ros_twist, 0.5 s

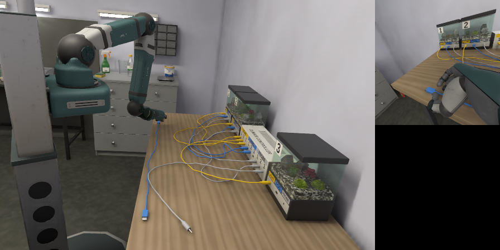R 474 244 32, 27 74 -62, 94 -35 -1, 10, tips 18 30 107, 18 65 108, 6 43 74. Base. Camera -91 -897 491, 53 77 -35, 84 -54 8

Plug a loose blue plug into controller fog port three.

twist: {linear: {x: -0.002, y: 0.015, z: -0.004}, angular: {x: -0.01, y: -0.01, z: 0.03}}
gripper: {position: 0.010}
thumb: {thumb_x: 0.000, thumb_y: 0.000, thumb_z: 0.000}
index: {index_x: 0.000, index_y: 0.000, index_z: 0.000}
middle: {middle_x: 0.000, middle_y: 0.000, middle_z: 0.000}
cmd_vel: {linear: {x: 0.000, y: 0.000}, angular: {z: 0.000}}
